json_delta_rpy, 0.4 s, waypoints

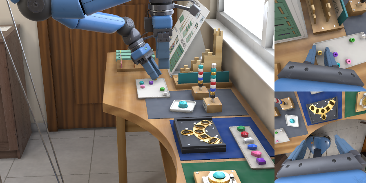R 567 -2 227, 1 1 -100, 28 -96 0, 94. L 442 458 26, 55 -5 -83, -9 -100 0, 30. Base. Camera 804 -1115 553, -25 90 -35, 97 26 -3

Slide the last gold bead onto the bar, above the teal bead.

{"right": {"position": {"x": -0.2, "y": -0.2, "z": 0.1}}, "left": {"position": {"x": -0.9, "y": -0.9, "z": -0.5}, "grip": 0.00}}
